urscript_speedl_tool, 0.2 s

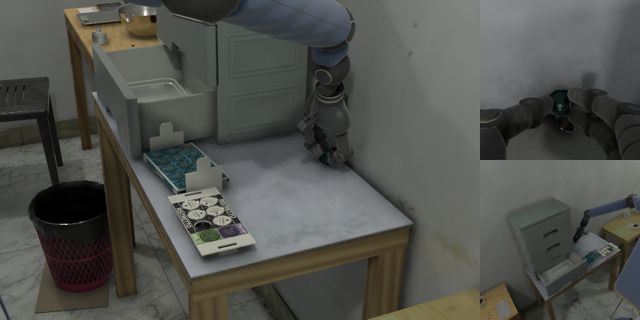R 196 673 1321, 7 92 38, -61 -26 75, 17, tips 0 -19 176, 15 19 177, -15 21 178. Base. Camera 695, 0 46 89, 100 0 0

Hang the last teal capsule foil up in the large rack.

speedl(in_tool([0.067, 0.074, 0.002, -0.67, -0.09, 1.60]), a=5)
rq_move(251)
set_thumb([0.000, 0.000, 0.000])
set_index([0.000, 0.000, 0.000])
set_middle([0.000, 0.000, 0.000])
set_base([0.000, 0.000, 0.00])
